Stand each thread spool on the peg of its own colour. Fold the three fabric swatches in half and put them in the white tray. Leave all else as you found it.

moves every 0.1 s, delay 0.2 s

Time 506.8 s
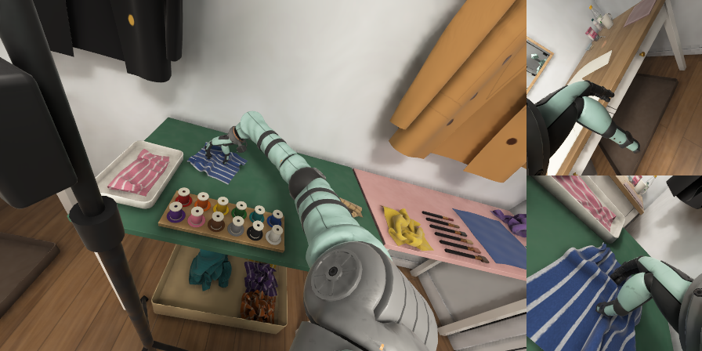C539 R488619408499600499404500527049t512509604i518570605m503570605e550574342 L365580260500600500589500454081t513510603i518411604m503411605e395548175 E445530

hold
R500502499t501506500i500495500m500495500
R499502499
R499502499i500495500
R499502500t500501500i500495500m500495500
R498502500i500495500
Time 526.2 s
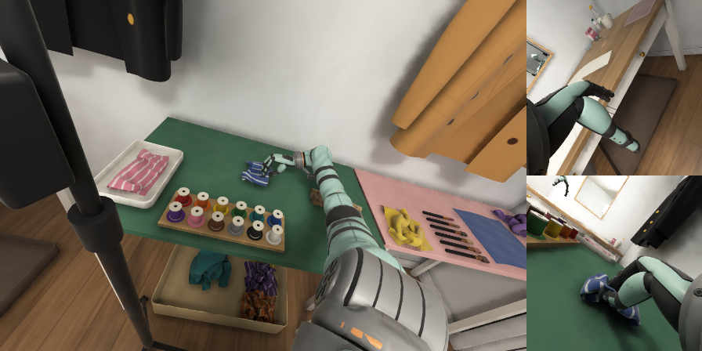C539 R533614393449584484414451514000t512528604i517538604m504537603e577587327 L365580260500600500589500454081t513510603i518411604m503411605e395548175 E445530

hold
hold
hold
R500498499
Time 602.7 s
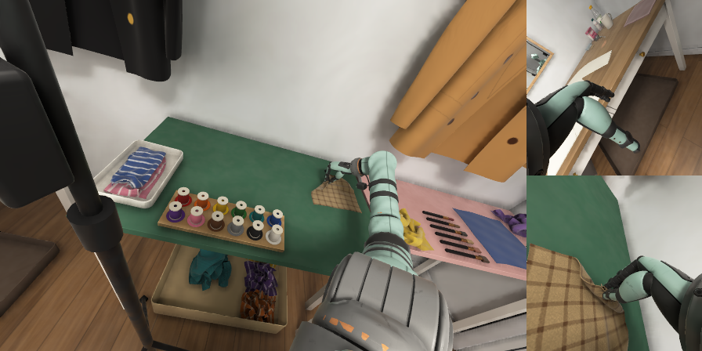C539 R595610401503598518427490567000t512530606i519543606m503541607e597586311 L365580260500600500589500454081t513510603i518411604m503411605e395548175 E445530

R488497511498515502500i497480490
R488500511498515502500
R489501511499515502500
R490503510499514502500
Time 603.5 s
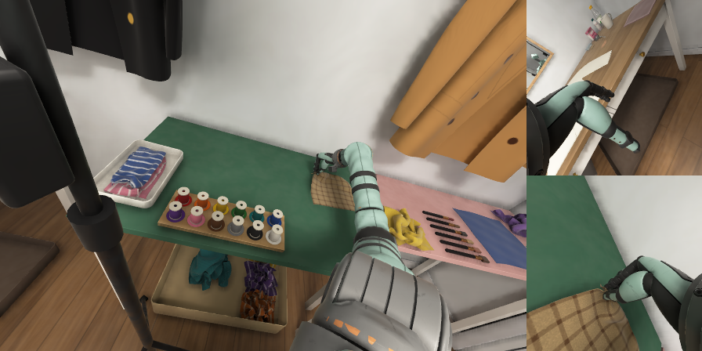C539 R586612411504599510463492593000t511530606i518542606m503541607e592588316 L365580260500600500589500454081t513510603i518411604m503411605e395547175 E445530

R496505504499511502500
R496504503499510501500
R497502502499509501500
hold
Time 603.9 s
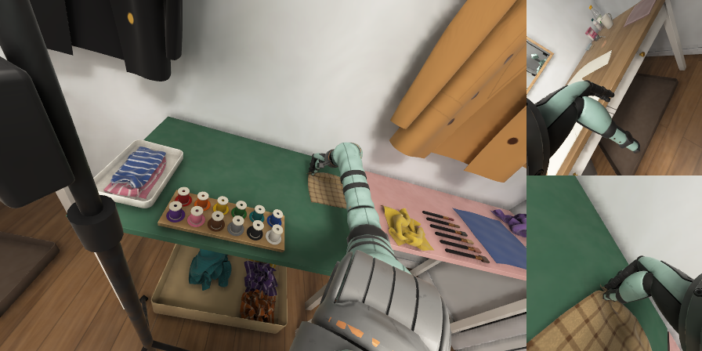C539 R584615414503600507479494598000t511530606i518542606m503541607e590588317 L365580260500600500589500454081t513510603i518411604m503411605e395547175 E445530

hold
hold
hold
R500500499499504501500
R501501500497507501500
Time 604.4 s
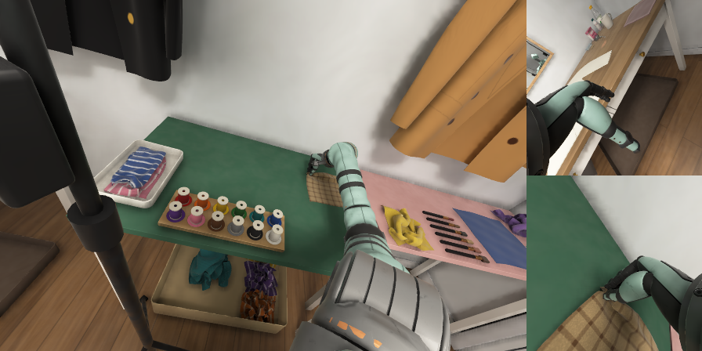C539 R583616414503600506487495599000t511530606i518542606m503541607e589589318 L365580260500600500589500454081t513510603i518411604m503411605e395547175 E445530

R501502500496508502500e492500506
R500502499497507502500
R500500499498505501500
hold
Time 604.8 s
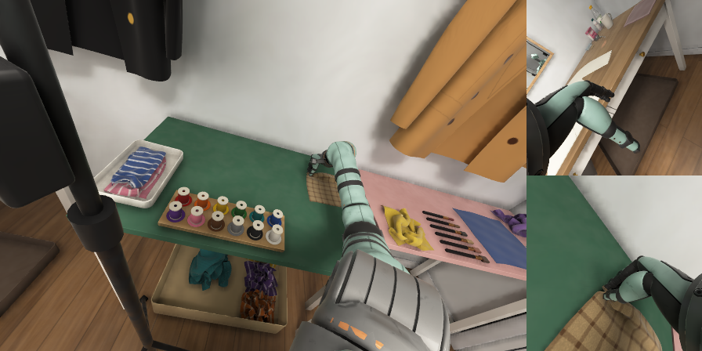C539 R583617415501600502495499600000t511530606i518542606m503541607e587589319 L365580260500600500589500454081t513510603i518411604m503411605e395547175 E445530

R500499498500500500500
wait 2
R500499499
hold
R500500499
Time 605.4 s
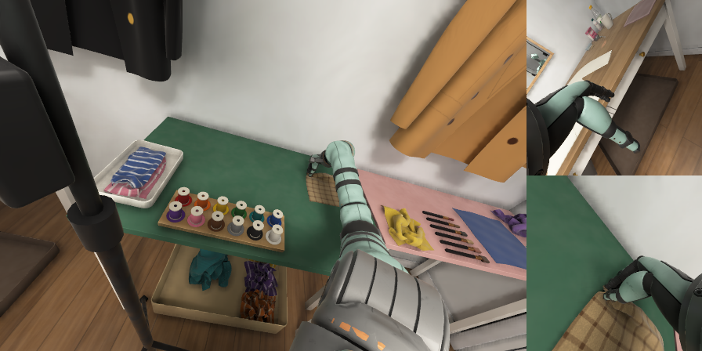C539 R583618415500600500500500600000t511530606i518542606m503541607e587589320 L365580260500600500589500454081t513510603i518411604m503411605e395547175 E445530

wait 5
R500500499t505529487i498484492m502491494
R500500501t503511495i500502500m501505499
R500500502t502490499i500518501m500517500
R500499502t502481499i500523499m500525500
R500498503t501477499i499523498m502523499
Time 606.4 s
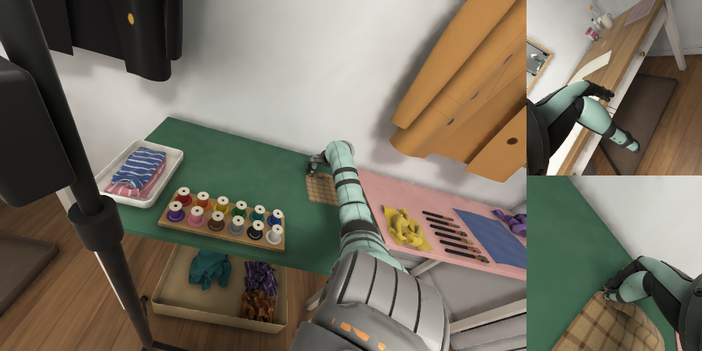C539 R583618415500600500500500600000t511531605i518545606m502543606e586589320 L365580260500600500589500454081t513510603i518411604m503411605e395548175 E445530

R501498503t500485500i499520498m501514499
R501498502t500494499m501505499
R500497502t500499500i500501500
R500498502i501496501
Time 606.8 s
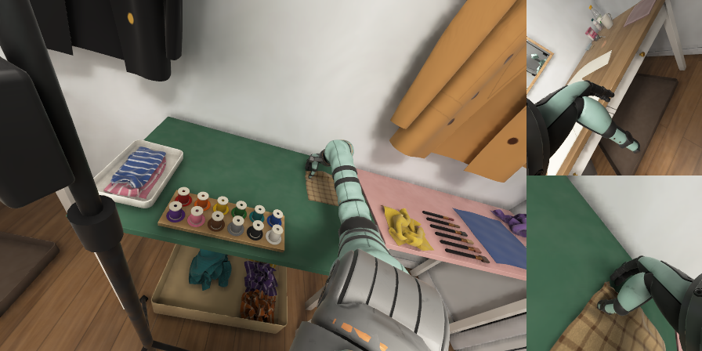C539 R583619417500600500500500600044t513512604i517570604m504567605e585588321 L365580260500600500589500454081t513510603i518411604m503411605e395547175 E445530

R500499502
R500500502i500497501
R500501502
R500501502t500503500
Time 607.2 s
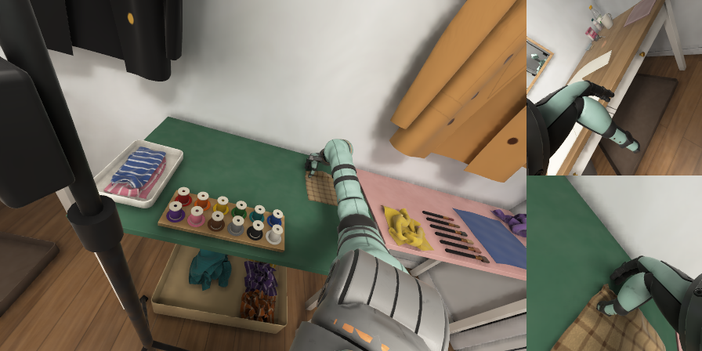C539 R583619418500600500500500600045t513510604i518568605m503567605e585587323 L365580260500600500589500454081t513510603i518411604m503411605e395547175 E445530

R500501503
R500501503
Rt501505500
Ri500503500
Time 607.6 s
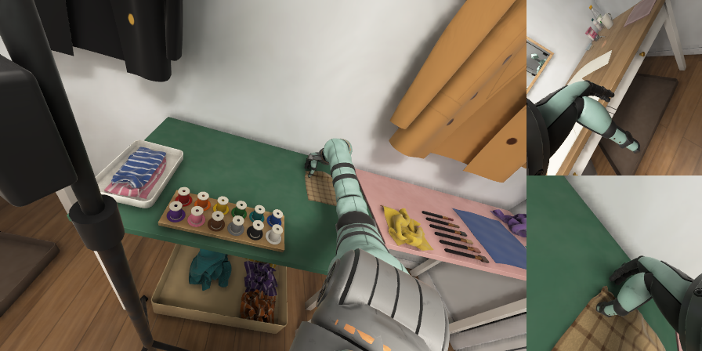C539 R583619420500600500499500600044t512509604i517564605m503567605e584586324 L365580260500600500589500454081t513510603i518411604m503411605e395548175 E445530

Rt501506500i500504500
hold
Ri501504500
Rt501507500
R501498499
R501497499
R500494499501498500500t501505500i500499500
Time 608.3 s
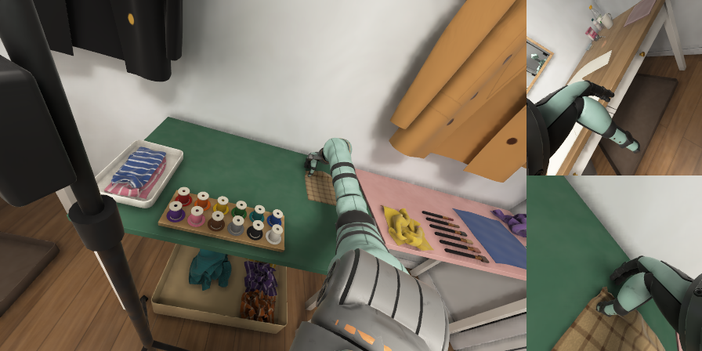C539 R583619420500600500499500600043t513513604i518568605m503567605e583586325 L365580260500600500589500454081t513510603i518411604m503411605e395548175 E445530

R500490498501494500500i499498500
R501487496500490500500t500498500
R501486496500488500500t499496500
R501485495501488499500
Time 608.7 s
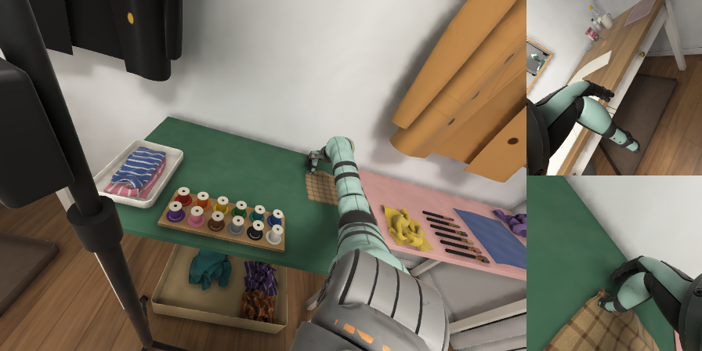C539 R583616419500600500493500600038t513517604i518568605m503567605e584585324 L365580259500600500589500454081t513510603i518411604m503411605e395547175 E445530

R501485492501487499500t499497500
R501485489500486500500t500498500
R502487486500485500500
R503490483500484500500
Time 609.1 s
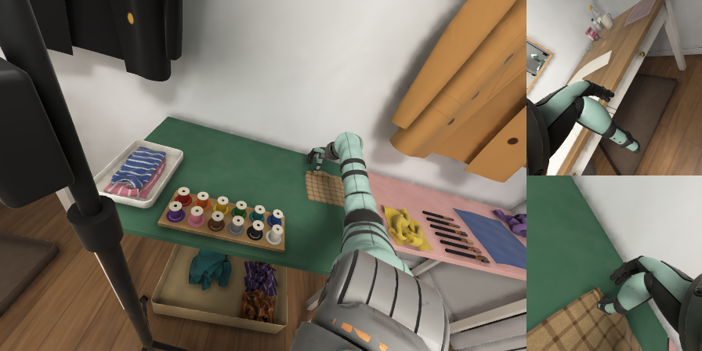C539 R583610416501600501471499596042t513513604i517567605m503567605e587582323 L365580260500600500589500454081t513510603i518411604m503411605e395547175 E445530

R502493482500484500500
R502495481500484500500
R502497479500483499500
R502498479500483499500
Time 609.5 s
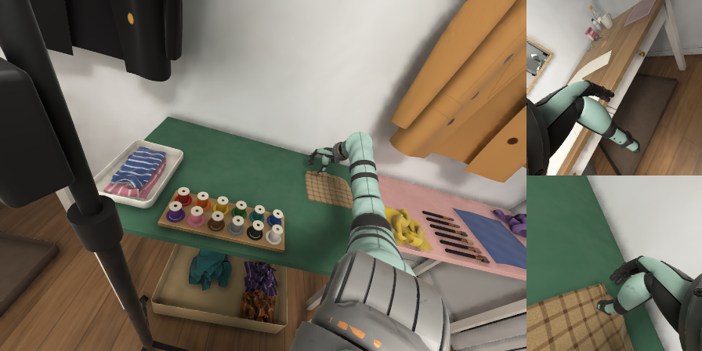C539 R584607410501600502451499587042t513512604i517567605m503567605e590583321 L365580260500600500589500454081t513510603i518411604m503411605e395547175 E445530

R503498479500484500500
R503498479500484500500
R502499480500483500500
R502501480500484500500
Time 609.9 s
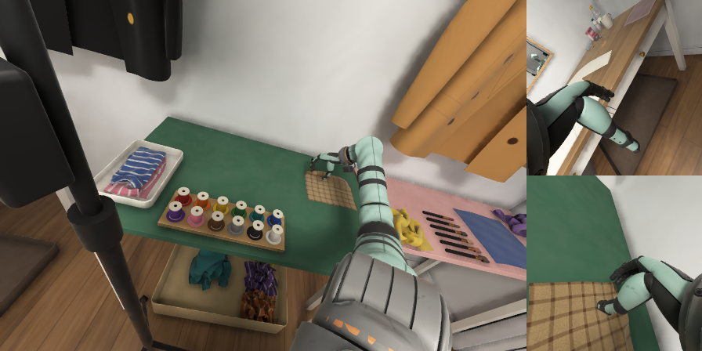C539 R585607400502600503428499570042t513512604i517567605m503567605e595584316 L365580260500600500589500454081t513510603i518411604m503411605e395547175 E445530

R502503481500485500500
R502505484500485499500
R502507486500485500500
R502509488500486500500e496504501
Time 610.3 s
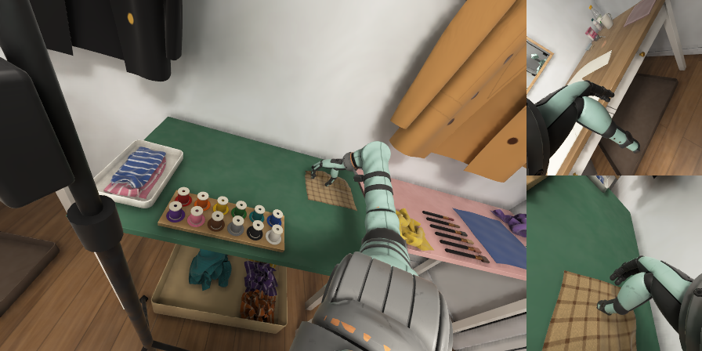C539 R586609393502600504414500550042t513512604i517567605m503567605e597585313 L365580260500600500589500454081t513510603i518411604m503411605e395548175 E445530

R501510491500488499500
R500509494500489499500
R501508495500489500500
R501506496500492500500
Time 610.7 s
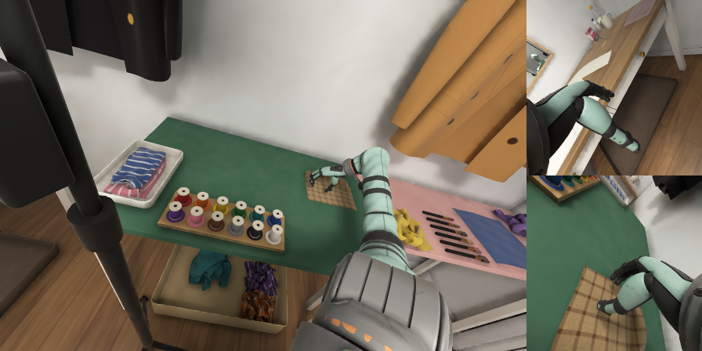C539 R586614389502600505405500532042t513512604i517567605m503567605e596586313 L365580260500600500589500454081t513510603i518411604m503411605e395548175 E445530

R500505497
R500503497
hold
hold
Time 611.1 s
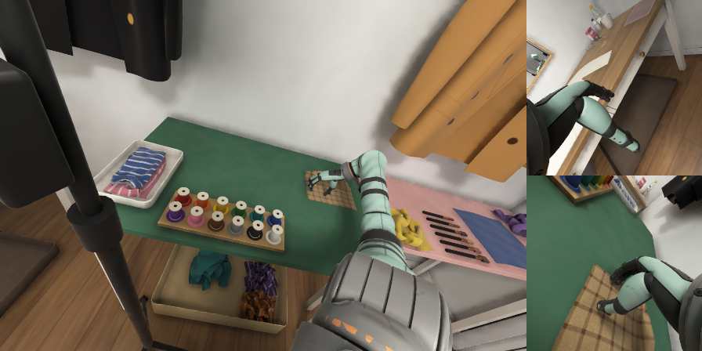C539 R586617388501600505403500526042t513512604i517567605m503567605e595587313 L365580260500600500589500454081t513510603i518411604m503411605e395548175 E445530

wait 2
R500499499
R500500499
R500500499
R500500499
hold
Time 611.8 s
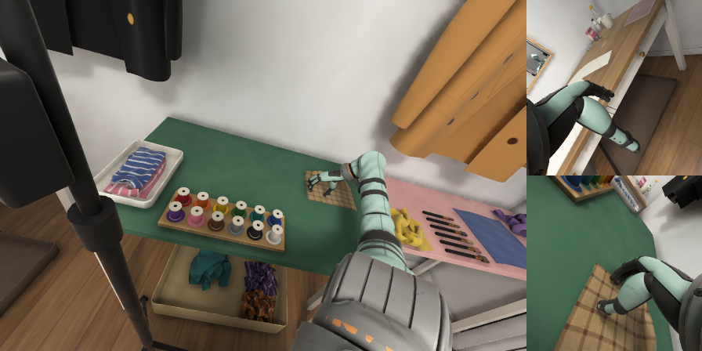C539 R586618388501600505403500526042t513512604i517567605m503567605e595587313 L365580260500600500589500454081t513510603i518411604m503411605e395548175 E445530

R501500499
hold
R500499499
hold
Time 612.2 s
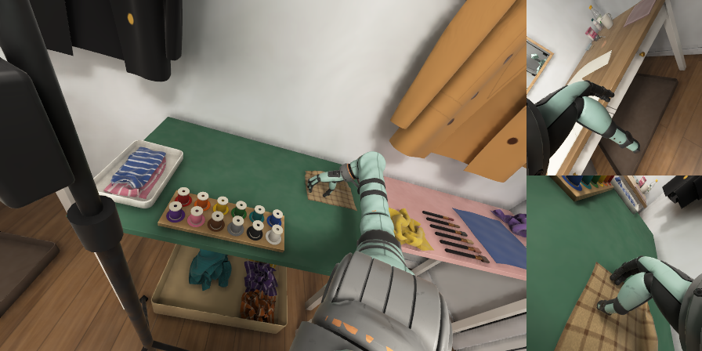C539 R587619388501600505403500526042t513512604i517567605m503567605e595587313 L365580260500600500589500454081t513510603i518411604m503411605e395548175 E445530

hold
hold
R501500499i501499500
hold
hold
R500500499
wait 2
Ri500499501
R498500498
R494500497t499500500
R491501495500499500500
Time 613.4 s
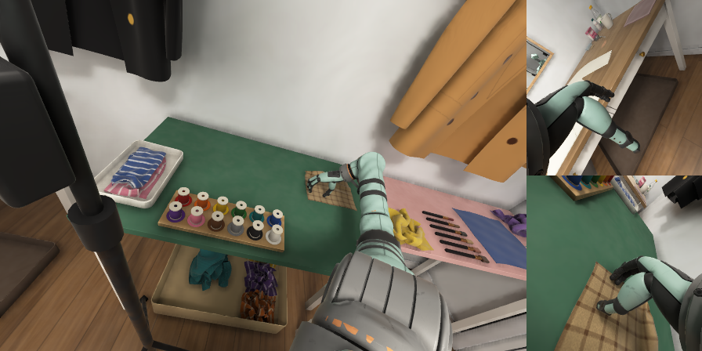C539 R586619388501600505403500526043t513512604i518567605m503567605e595587314 L365580260500600500589500454081t513510603i518411604m503411605e395548175 E445530

R488501494i501503500
R486500494i501506500
R484500494500499499500t501500500i501508500
R481500494i501508500
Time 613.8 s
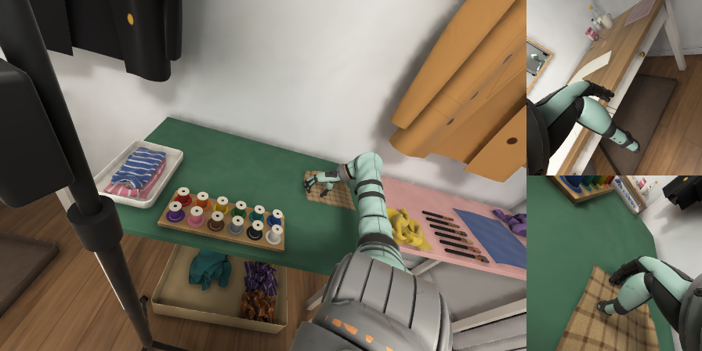C539 R583619387501600505403499525040t512512604i517560605m503567605e594589312 L365580260500600500589500454081t513510603i518411604m503411605e395548175 E445530

R480500493500499500500t501501500i501509501
R480500493i502509501
R479500493i502509501
R479501492
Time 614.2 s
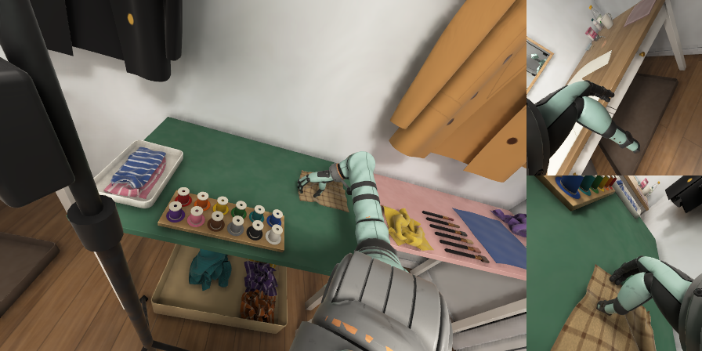C539 R574619385502600505403500524041t513512604i517563605m503567605e594593309 L365580260500600500589500454081t513510603i518411604m503411605e395548175 E445530

R479501492500499500500i501509501
R479500493
R479500493
R481501493500499500500i501509500
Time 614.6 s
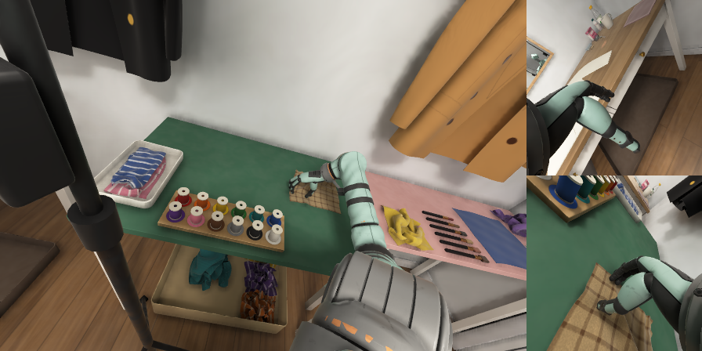C539 R565619382502600505403500524041t513512604i518565605m503567605e593595308 L365580260500600500589500454081t513510603i518411604m503411605e395548175 E445530

R482501494
R484501494
R486500495499499500500
R489500496
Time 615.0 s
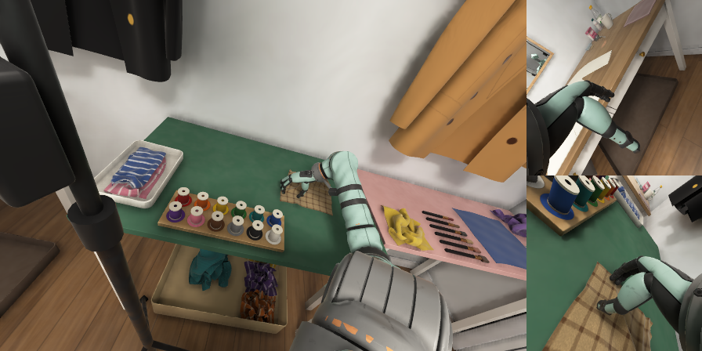C539 R557619380501600506403500523042t513512604i518567606m503567605e592597307 L365580260500600500589500454081t513510603i518411604m503411605e395548175 E445530

R492500497
R495500497i501506500
R498500498i501505500
hold
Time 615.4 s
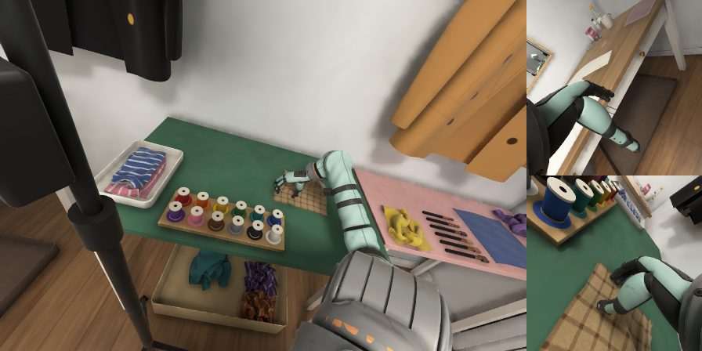C539 R553619378501600505403500522043t513512604i518569606m503567605e592597307 L365580260500600500589500454081t513510603i518411604m503411605e395548175 E445530

Ri501504499
R500498499500500500500i501503499
R500494499i501503500
R500490499501499501500i500501500
R501485499i499496500
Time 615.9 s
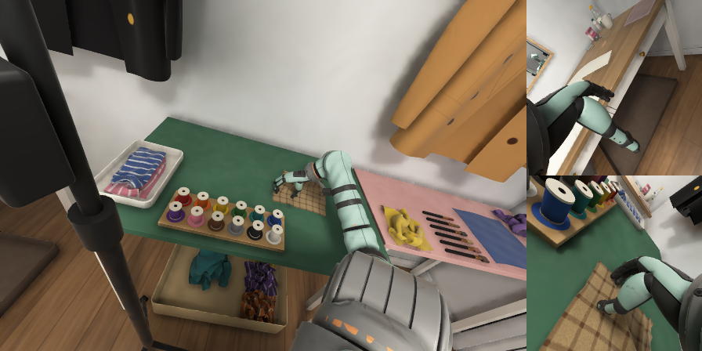C539 R553618378501600505403500522044t513512604i519572605m503567605e592597307 L365580260500600500589500454081t513510603i518411604m503411605e395548175 E445530

R503480501500499501500i499495500
R506478504500499501500
R508478507500499502500
R512480511501498502500
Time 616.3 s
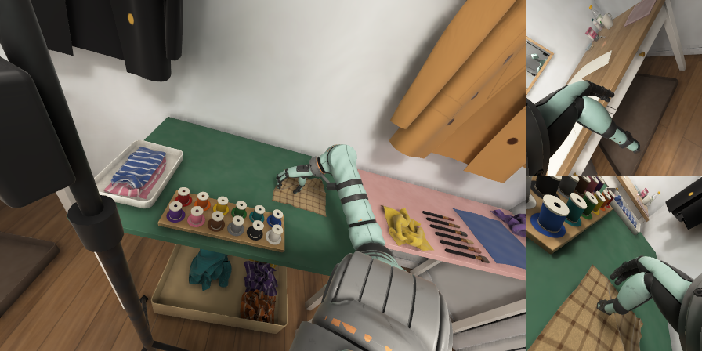C539 R554611379499600505402498521042t513512604i518568605m503567605e595592309 L365580260500600500589500454081t513510603i518411604m503411605e395547175 E445530

R516484514
R517487515500499501500e495489514
R517488514500499502500
R516490513501499501500
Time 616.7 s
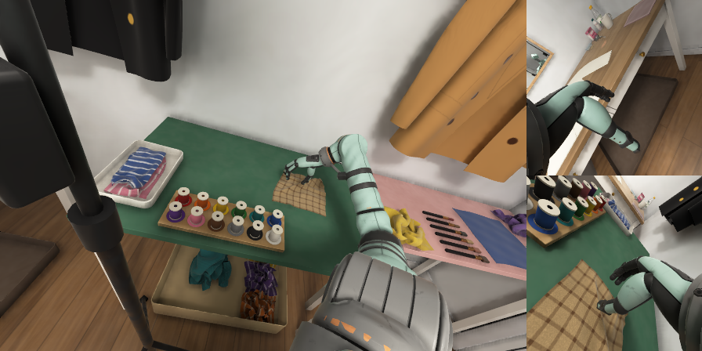C539 R561604386496600505402495519042t513512604i518567605m503567605e595586314 L365580260500600500589500454081t513510603i518411604m503411605e395548175 E445530

R514491512501499500500
R510492509501499501500
R508494506
hold
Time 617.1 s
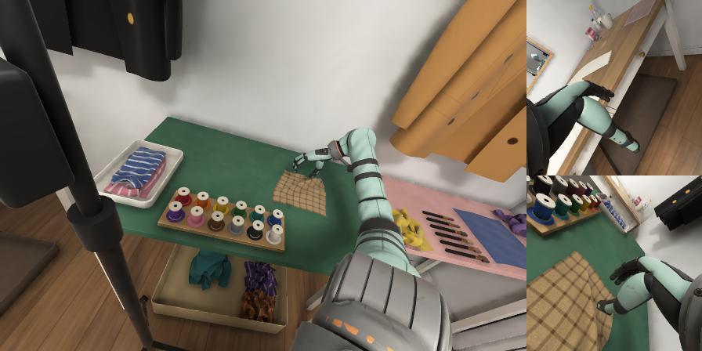C539 R567601391494600506402493517042t513512604i518567605m503567605e594581319 L365580260500600500589500454081t513510603i518411604m503411605e395547175 E445530

R501497500
hold
hold
R498501501500501499500t500502500i500497500m500498500
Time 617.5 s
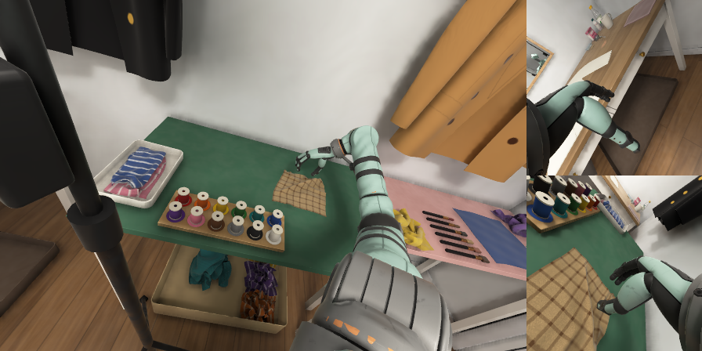C539 R568600392494600506402493517042t513512604i518567605m503567605e594580320 L365580260500600500589500454081t513510603i518411604m503411605e395547175 E445530

R496503505500501498500t500503500i500498500m500499500
R494505508500501497500t501512499i500493500m500497500
R492508510499501496500t500501500i500499500m500500501
R491510511499501497500t500509499i500493500m500496500
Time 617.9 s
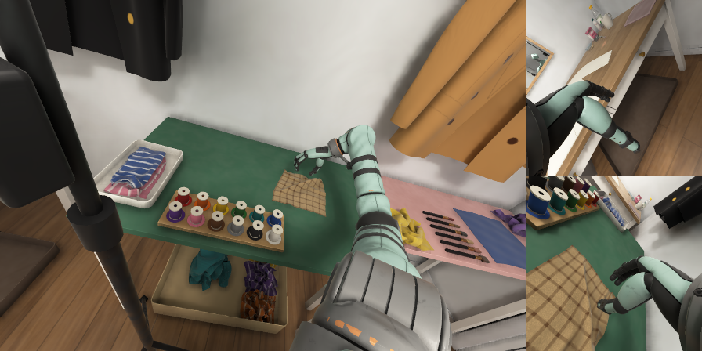C539 R566602395497600506402496518037t513516604i518564605m503566605e591580322 L365580260500600500589500454081t513510603i518411604m503411605e395548175 E445530

R491512511500501497500t499496500i500501500m500499500
R492514510500501496500
R493516508500501496500
R496517504500501497500
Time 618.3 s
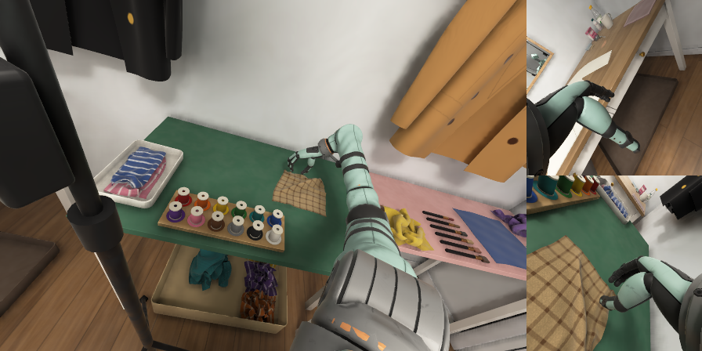C539 R563607399501600504402501519030t513519604i518561605m503563605e587580325 L365580260500600500589500454081t513510603i518411604m503411605e395547175 E445530

R498515502500501498500
R498511501
R499508499
R500504499
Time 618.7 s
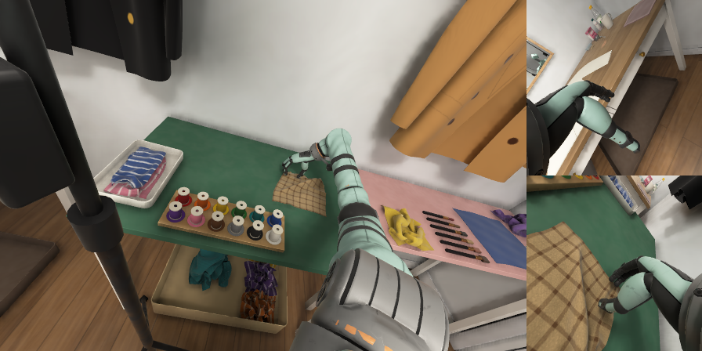C539 R561615402506600504402505520035t512516604i518563605m503564605e583581327 L365580260500600500589500454081t513510603i518411604m503411605e395547175 E445530

hold
hold
hold
hold
hold
